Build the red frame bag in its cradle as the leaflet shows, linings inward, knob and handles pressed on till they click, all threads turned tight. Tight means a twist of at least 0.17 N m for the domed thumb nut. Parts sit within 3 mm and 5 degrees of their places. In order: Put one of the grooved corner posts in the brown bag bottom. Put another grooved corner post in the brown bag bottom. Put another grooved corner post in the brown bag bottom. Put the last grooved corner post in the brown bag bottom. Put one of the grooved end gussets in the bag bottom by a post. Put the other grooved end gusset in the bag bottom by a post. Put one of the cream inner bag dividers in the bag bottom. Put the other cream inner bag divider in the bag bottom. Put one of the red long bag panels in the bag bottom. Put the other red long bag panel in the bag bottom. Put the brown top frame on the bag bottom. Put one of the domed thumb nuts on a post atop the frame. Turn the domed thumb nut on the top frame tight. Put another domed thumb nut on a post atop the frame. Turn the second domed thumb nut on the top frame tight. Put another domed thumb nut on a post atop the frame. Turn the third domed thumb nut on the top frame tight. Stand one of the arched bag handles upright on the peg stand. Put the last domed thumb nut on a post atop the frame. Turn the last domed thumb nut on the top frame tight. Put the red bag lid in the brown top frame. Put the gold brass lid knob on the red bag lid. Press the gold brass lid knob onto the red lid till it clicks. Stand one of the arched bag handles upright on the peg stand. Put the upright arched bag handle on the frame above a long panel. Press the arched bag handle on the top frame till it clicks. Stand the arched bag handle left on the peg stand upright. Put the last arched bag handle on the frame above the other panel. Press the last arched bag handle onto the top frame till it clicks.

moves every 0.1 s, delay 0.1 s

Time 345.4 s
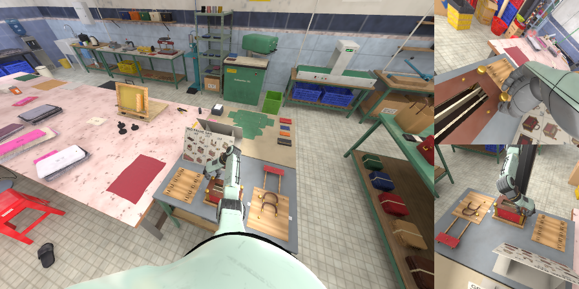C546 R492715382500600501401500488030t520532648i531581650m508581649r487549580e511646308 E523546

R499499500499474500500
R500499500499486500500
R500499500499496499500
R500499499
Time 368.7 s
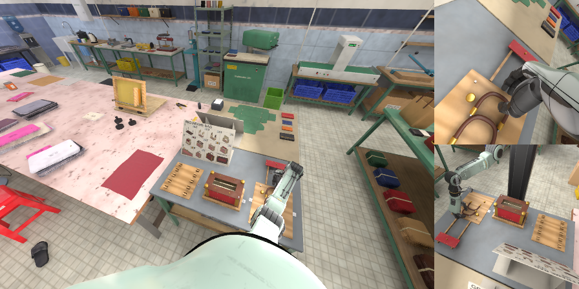C546 R597722369489595469531533589031t520531649i531581650m508581649r487548580e544647292 E523546

hold
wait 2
R500507500
R500514500500501500500
R499515500
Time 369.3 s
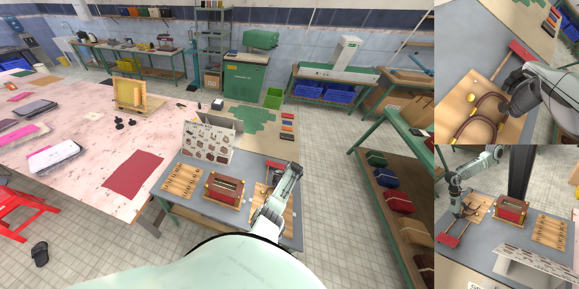C546 R597725369489595469531533589031t520531649i531581650m508581649r487548580e545647292 E523546

R500511500
R500507499
R500503500
hold
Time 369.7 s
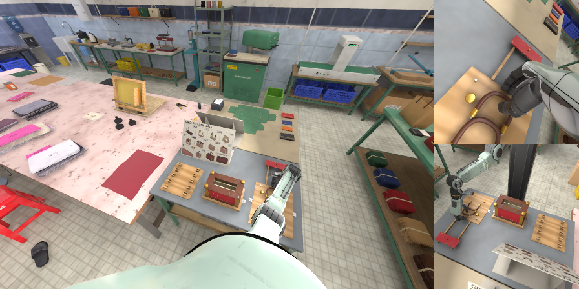C546 R597729369489594469532533589031t520531649i531581650m508581649r487548580e545646293 E523546

R500500500
hold
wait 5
Rt500503500i500496500m500497500
Rt500504500i500495500m500496500
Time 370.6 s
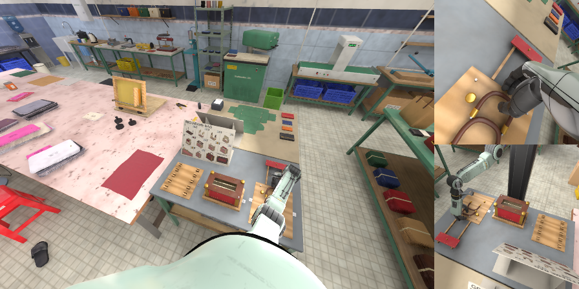C546 R597729369489595469532533589031t520531649i531581650m508581649r487548580e545646293 E523546

Rt500504500i500494500m500496500
Rt500504500i500494500m500496500
Rt500504500i500494500m500496500
Ri500494500m500496500
